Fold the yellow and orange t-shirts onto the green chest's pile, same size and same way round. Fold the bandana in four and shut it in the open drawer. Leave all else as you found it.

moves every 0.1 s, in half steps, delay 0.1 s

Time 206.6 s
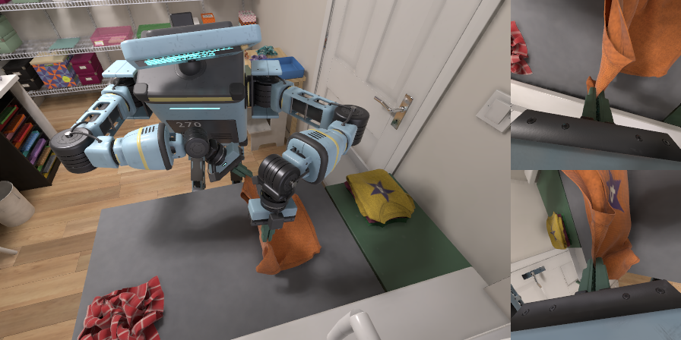C546 R495649385567574507428567484003e381605370 L507648328490597479597514522003e567602394

R541500518500496500500 L550498521500496500500 B505486489
R537498517500496500500 L545498517500496500500 B505487490
R534502517500496500500 L543502517501496499500 B505488490
R535500515500496500500 L543500517500496500500 B504488491
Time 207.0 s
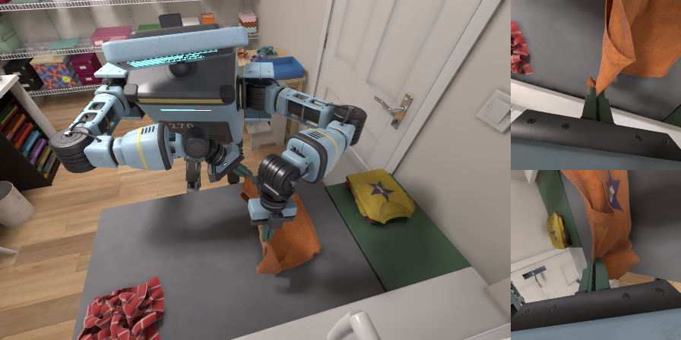C546 R495648385568573507428568484003e381604370 L507648328490597479597514522003e566603395

R531500514500496500500 L540500517500496500500e526494531 B504489491
R528498514 L535500515 B504490492
R527498513500498500500 L533500513500498500500 B504491493
R527500510500498500500 L531500511 B503491494
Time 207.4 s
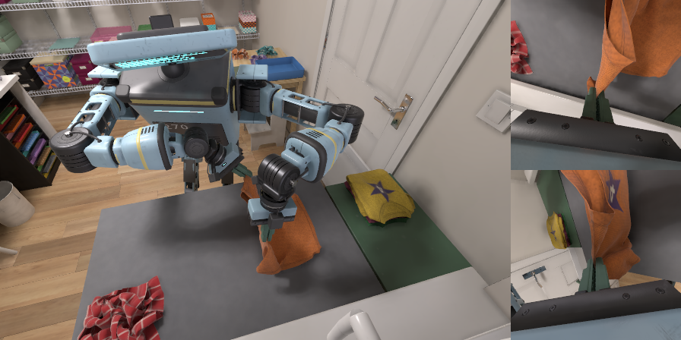C546 R495648385568573507428568484003e381605371 L507648328490597479597514522003e564602396

R524500510500498500500 L528500511500498500500 B503492494
R518500510500498500500 L521500510500498500500 B502493494
R516500507500498500500 L518500507500498500500 B502495495
R514500506 L517500506 B502496497
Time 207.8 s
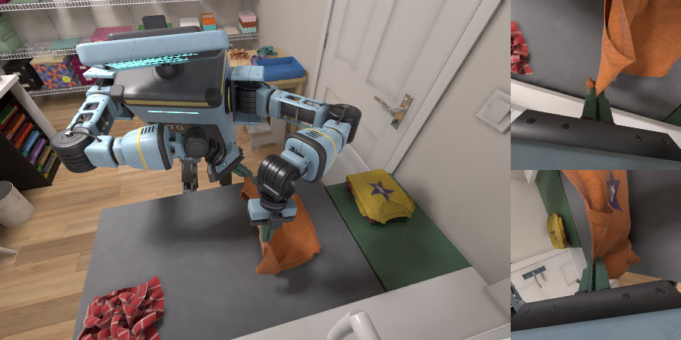C546 R494648385567574507428567484003e381605371 L507649328490597479597514521003e563603397

R511500506 L514500506500498500500 B502496498
R507500504 L510500504 B501497498
R503500503500498500500
L501500501
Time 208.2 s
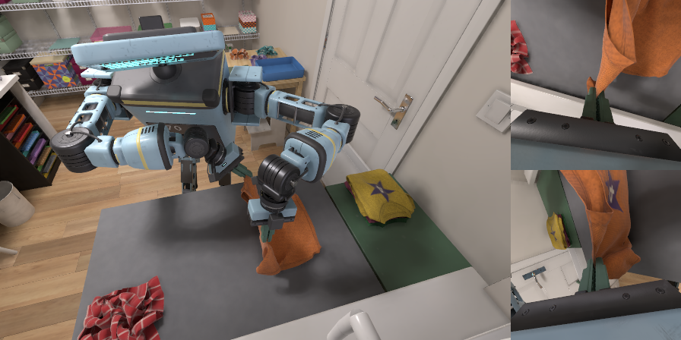C546 R494648385567574507428567484003e381605371 L507648328490597479597514522003e562603398

R503500500500500500500
hold
hold
hold
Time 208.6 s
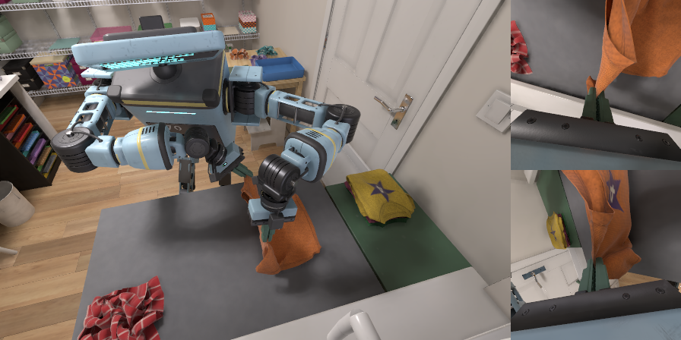C546 R495648385567574507428567484003e381605371 L507649328490597479597514522003e562603398

hold
hold
hold
R486512497 L486512497501500493500
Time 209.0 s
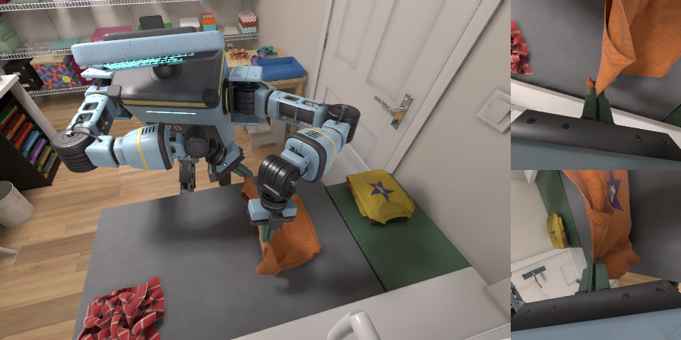C546 R495648385567574507428567484003e381605371 L507649328490597479597514522003e562603398

R472524494501500499500 L472524494504500487500
R463530492 L462530493504500484500
R463528492500500497500 L463528492504500484500
R465530493500500497500 L465528493504500484500
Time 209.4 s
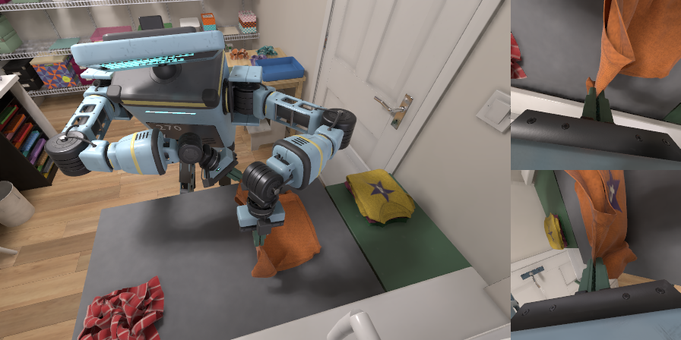C546 R489653383568573507429568484003e376608371 L501653327499598481597505522003e558604392

R465528493500500497500 L466528495506500486500
R466528492 L466530495506500486500
R466530492501500499500 L466530492504500484500
R467528493 L465528493504502484500
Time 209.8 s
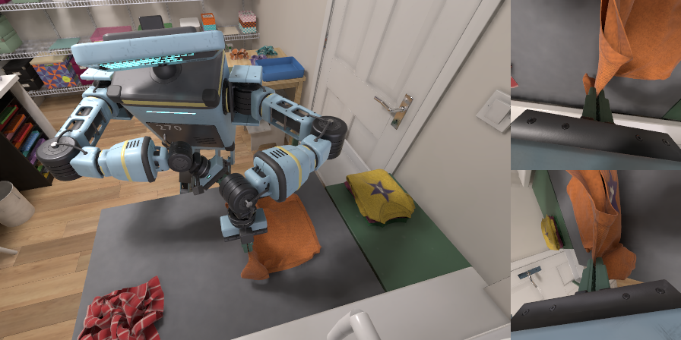C546 R482659382569572507430569484003e368613370 L494660325510598485597494522003e549604383

R465530493500500497500e463514503 L465528493504502484500
R465528493500500497500 L465528493504500484500
R465528493 L467528493504500484500e450500468
R466530492501500499500 L467528493503500486500
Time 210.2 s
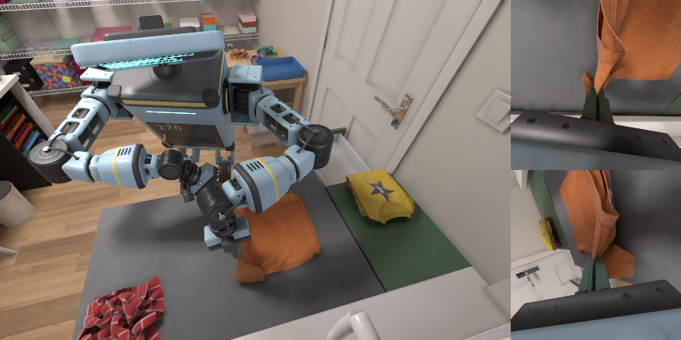C546 R474666381571570508431571484003e360616371 L486666324521597489596482521003e539606375

R467528493500500497500 L466526492501500487500
R466528492500502497500 L465530493504500487500
R466530492 L466530495504500487500
R465530493501500499500 L466528495503500486500
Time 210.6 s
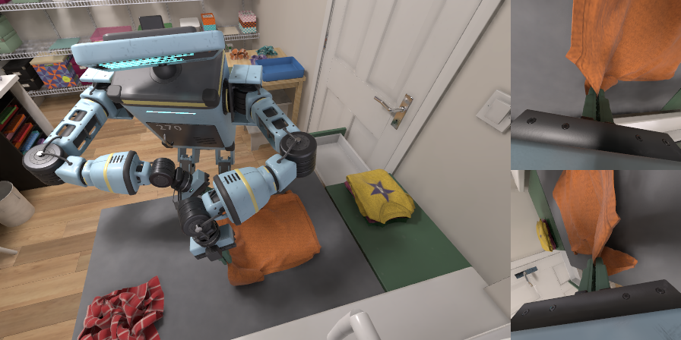C546 R467672379572569507432572485003e352621373 L479672322531595492594472520003e528607368

R466528495501500496500 L466528492501500487500
R466528492e466510511 L465530493501500487500
R466530492 L465528493503500486500
R466528492500500497500 L466526492503500486500
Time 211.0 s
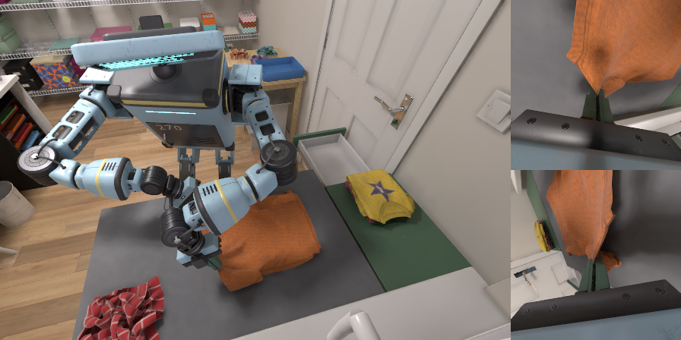C546 R459678377573568508434574485003e344624375 L472678321540591493590462520003e515611364

R465528493 L466528492503500486500
R465528490500500497500 L465528493503500486500
R466528492501500496500 L465528493503500486500
R465526493501500496500 L466528492503500486500
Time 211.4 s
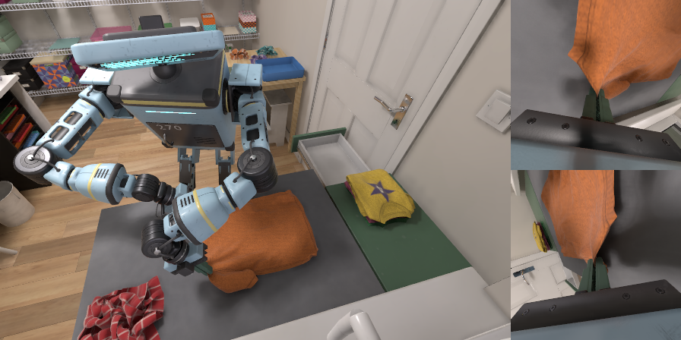C546 R451685375575565508436575486003e335628379 L463685319551586496585451519003e497616361

R463526492501500496500 L465524490501502484500
R463524492501500496500 L462524493501502484500
R463522492501500496500 L460522492503500486500
R460518492 L459518490503500486500
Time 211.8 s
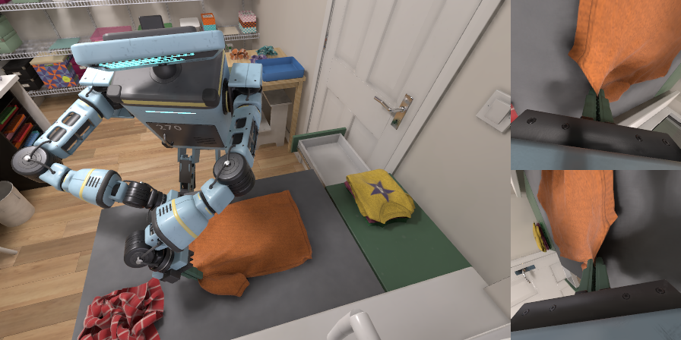C546 R443690374577563509438578487003e328632384 L455690317560580498579441517003e480622363

R460516492 L460514492501500487500
R475508494 L475508494
L492502497
hold
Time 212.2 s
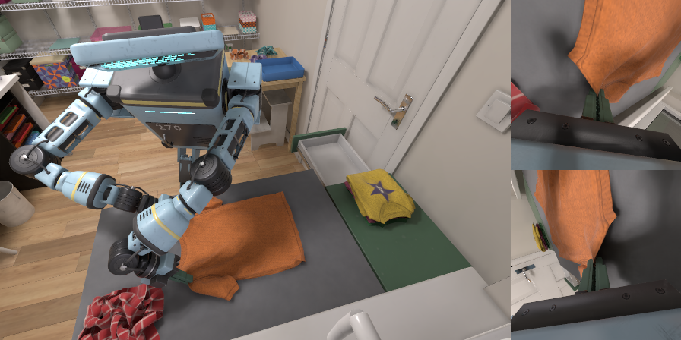C546 R437692373578562509439578487003e324633387 L450692316565576499575436517003e468625367

hold
hold
hold
hold
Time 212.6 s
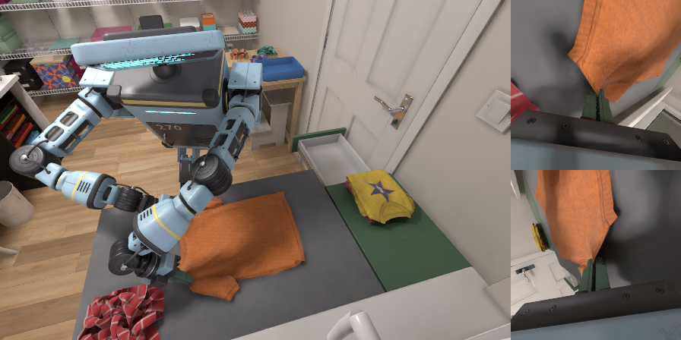C546 R437692373577563509439578487003e324633387 L450692316564577498576437517003e468625366

hold
R489496497499498501520e494490500 L489496497499500504520
R477490494499498504522 L477490494497502511522
R473484493499500504500 L473484493496502513500
R476480496499500504506 L477480494496500513509
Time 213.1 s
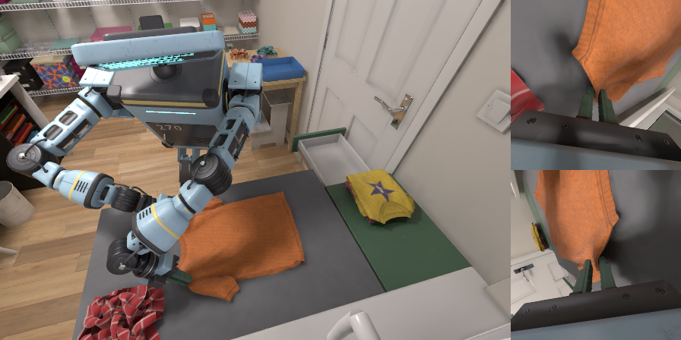C546 R434691372576564509437577486025e322630387 L447691315560580497579441517024e468624366

R482478496499500510500 L483476497496500516500
R489474497497500514500 L490472499496502516503e538468484
R496472499497500517500 L494470500496502516500
R497470500496500518505 L497470500496500516500
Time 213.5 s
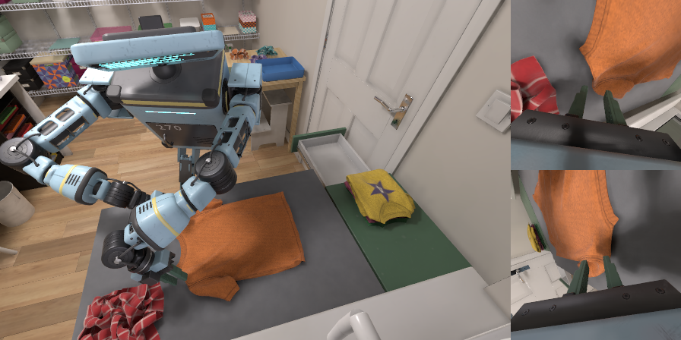C546 R431686371572569508433572485027e321625386 L444686314553585494584449518030e473620364

R497470500496500518500 L497470500497498517500
R497470500496500518500 L497472500499500516504
R500472500496500518500e520452483 L499470499499500513500
R499472501494498517503 L500472500497498511500
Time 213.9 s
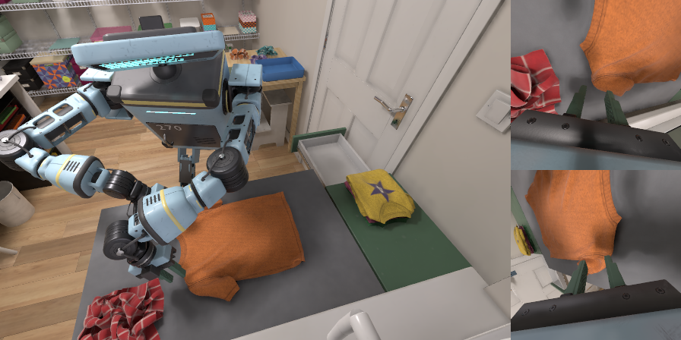C546 R430679371561579505422561483032e325613382 L443679314541591491590461519034e483614361

R496470504493488513500 L506470506496488513500
R492470506492478511500 L511470508494478514500
R490472507489474511500 L517468511494472514500
R490472507487474510500 L518470513494470514503
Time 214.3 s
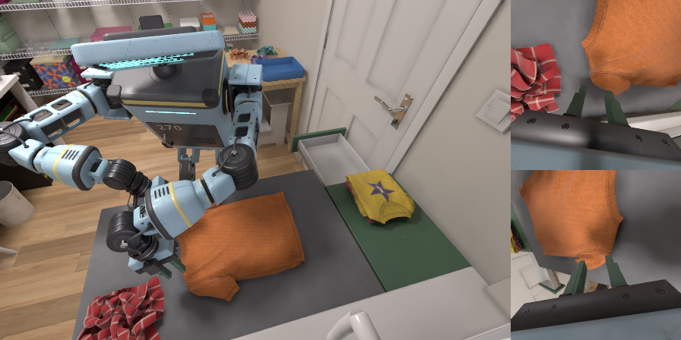C546 R429673372552585506419551471035e327606381 L444672315533594492591471531034e492610361

R490474507489472509500 L521472515494472514500
R490474507489472509503 L523472517494472514500e550484501
R492474506487474510500 L524472515494472514500
R494474506487474510500 L526472517494472514500
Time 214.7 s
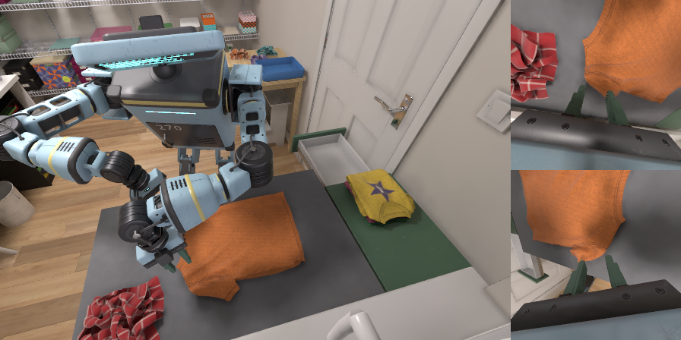C546 R427668373546589508423544453037e328602380 L448667318526596493585481548037e500608361

R494476506487472510500 L526474520494472514500
R493478504489472511503 L527476521496472516504
R494478503490474510500e514470497 L528476520496472516500
R497478503489474509500 L530478521496470513505
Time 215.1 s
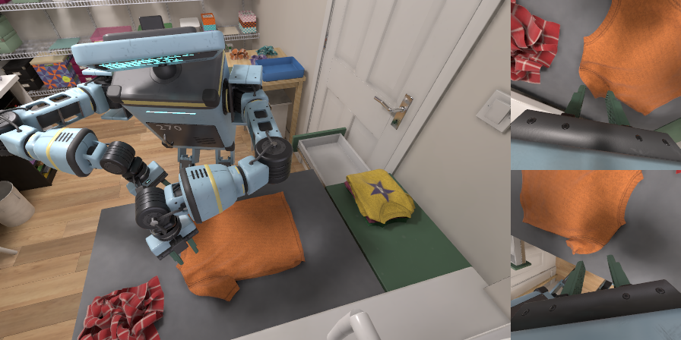C546 R426662374536593508433532432041e331595380 L455660323515599493573494568041e515606364

R497480503487474510500 L531478522496470513500
R497480503487474510500 L531480522496472513500
R499480501490472507500 L535482524496472510500
R500480503492470506500 L537482525500470506500
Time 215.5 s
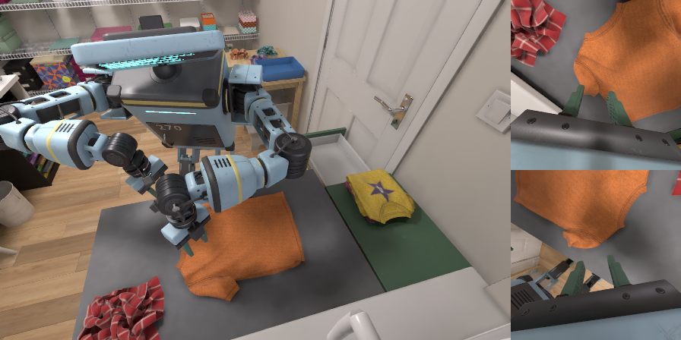C546 R425657375529596506447521418041e334591379 L461656328507599491557503582042e527606368

R500480503493468507500 L538482527501468504500
R501482504493468507500 L540482531501468504500e543490522
R503484506492470506500 L544482532501470504500e547488527
R504482507492470506503 L547484535500470503500
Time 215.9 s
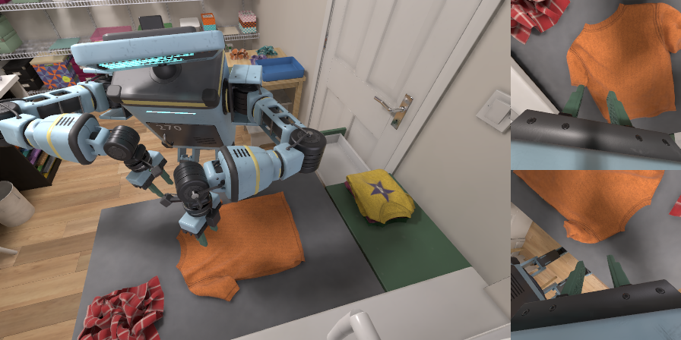C546 R425653375523597507467514407041e337588378 L470652334505600493536505593042e536604373

R504482507492470506500 L548484537500470503500
R504484507493470507500 L550486538501470504500
R506484508493470507500 L551486539501468504500
R507484507493470504500 L554486539501468504500
